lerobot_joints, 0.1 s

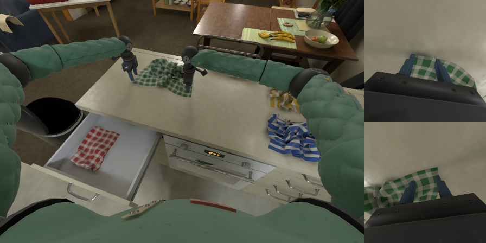R joints 70 27 -85 89 -108 86 -18, 816 -40 954, 0 0 -100, -98 19 0, 50. L joints 79 38 -97 70 86 -74 -68, 938 318 943, 0 0 -100, 98 -20 0, 50. Torso joints 829. Base. Head 0 55. Camera 133 2 1580, 57 0 -82, 0 -100 0
{"right_j1.pos": 70.1, "right_j2.pos": 27.5, "right_j3.pos": -84.6, "right_j4.pos": 89.1, "right_j5.pos": -108.1, "right_j6.pos": 85.7, "right_j7.pos": -17.7, "right_grip.pos": 45, "left_j1.pos": 79.1, "left_j2.pos": 38.3, "left_j3.pos": -96.7, "left_j4.pos": 70.5, "left_j5.pos": 85.9, "left_j6.pos": -74.3, "left_j7.pos": -68.0, "left_grip.pos": 46, "t1.pos": 829.2, "forward.pos": 0.0, "left.pos": 0.0, "turn_left.pos": 0.0, "pan.pos": -0.1, "tilt.pos": 54.9}

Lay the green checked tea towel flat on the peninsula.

{"right_j1.pos": 69.7, "right_j2.pos": 27.4, "right_j3.pos": -84.8, "right_j4.pos": 88.7, "right_j5.pos": -108.4, "right_j6.pos": 85.2, "right_j7.pos": -17.9, "right_grip.pos": 45, "left_j1.pos": 79.0, "left_j2.pos": 37.7, "left_j3.pos": -96.5, "left_j4.pos": 71.0, "left_j5.pos": 85.4, "left_j6.pos": -74.6, "left_j7.pos": -62.6, "left_grip.pos": 46, "t1.pos": 829.2, "forward.pos": 0.0, "left.pos": -0.1, "turn_left.pos": 0.0, "pan.pos": -0.1, "tilt.pos": 54.9}
